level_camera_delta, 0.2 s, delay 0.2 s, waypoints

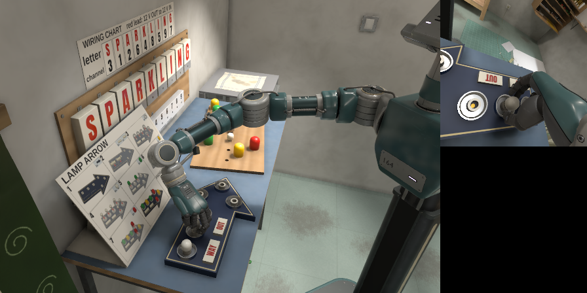R -51 696 653, -1 100 -1, 75 0 -66, 35, tips 15 22 124, 24 72 126, 6 72 126, -10 40 66, -21 39 60. Base. Camera 758, 2 55 83, 100 -3 0

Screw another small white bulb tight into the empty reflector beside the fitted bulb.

R499499499501434501482t500510500i500489500m500489500r500500499l500500500 B500500500
